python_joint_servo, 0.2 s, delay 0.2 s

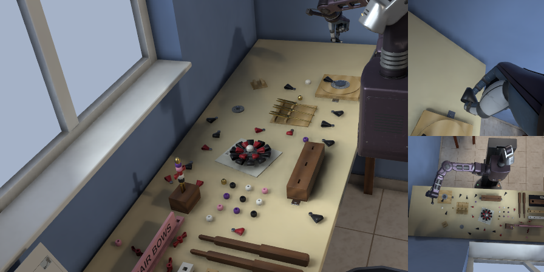R joints -5 112 -21 77 79 -71 96, 319 -669 171, 0 0 -100, -24 -97 0, 8, tips 13 24 105, 13 52 106, 6 37 60, -8 34 53, -18 33 48. Torso joints 629. Base. Camera -42 1184 1021, 39 -73 -55, -91 -39 -13
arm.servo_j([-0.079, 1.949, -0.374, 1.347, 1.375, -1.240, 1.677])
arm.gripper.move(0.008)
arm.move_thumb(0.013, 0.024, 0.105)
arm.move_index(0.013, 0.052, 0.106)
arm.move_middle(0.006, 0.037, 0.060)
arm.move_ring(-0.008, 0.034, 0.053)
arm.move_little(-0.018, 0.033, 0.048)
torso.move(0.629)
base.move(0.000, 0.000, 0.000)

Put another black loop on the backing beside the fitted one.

arm.servo_j([-0.027, 1.951, -0.441, 1.433, 1.343, -1.201, 1.708])
arm.gripper.move(0.000)
arm.move_thumb(0.013, 0.027, 0.105)
arm.move_index(0.013, 0.049, 0.106)
arm.move_middle(0.006, 0.036, 0.060)
arm.move_little(-0.018, 0.033, 0.047)
base.move(0.000, 0.000, 0.001)
